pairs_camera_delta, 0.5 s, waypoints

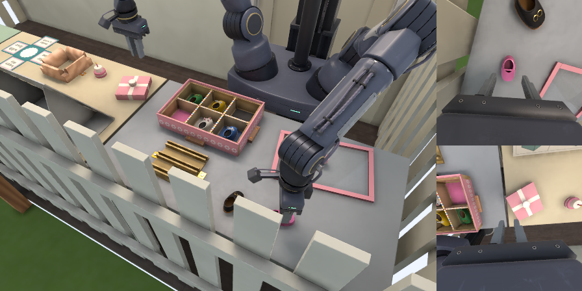R -275 -317 986, 4 64 77, -88 -34 33, 20. L 169 156 730, 4 63 77, 13 -77 62, 56. Base. Camera 732, -4 -63 -77

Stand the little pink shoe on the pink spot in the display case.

R: position x=+0 y=+0 z=+0 | L: position x=+4 y=+32 z=+34 rotation rx=+0.0 ry=-0.3 rz=-0.4 | base forward=+0 left=+0 turn_left=+0.0
